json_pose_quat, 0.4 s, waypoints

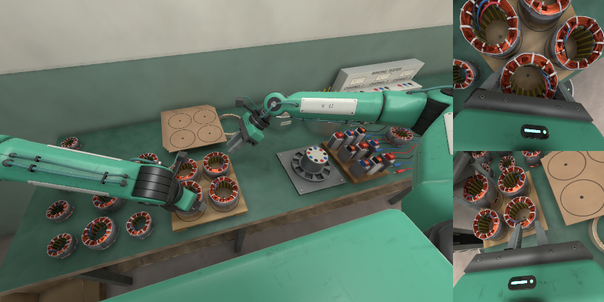R 537 -153 126, 0 67 -75, 98 -13 -12, 28. L 406 25 76, 24 -24 -94, -71 -71 0, 99. Base. Head -16 50. Camera 131 -22 613, 62 -17 -77, -27 -96 0
{"right": {"position": [0.537, -0.153, 0.126], "rotation": [0.274, -0.715, -0.601, -0.229], "gripper": 0.028}, "left": {"position": [0.406, 0.025, 0.076], "rotation": [0.065, 0.911, -0.376, 0.156], "gripper": 0.099}, "base": [0.000, 0.000, 0.000], "head": [-0.271, 0.870]}

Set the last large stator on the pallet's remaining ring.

{"right": {"position": [0.552, -0.161, 0.120], "rotation": [0.343, -0.779, -0.482, -0.208]}, "left": {"position": [0.404, 0.026, 0.081], "rotation": [0.062, 0.911, -0.377, 0.155], "gripper": 0.089}, "base": [0.001, 0.000, 0.000]}
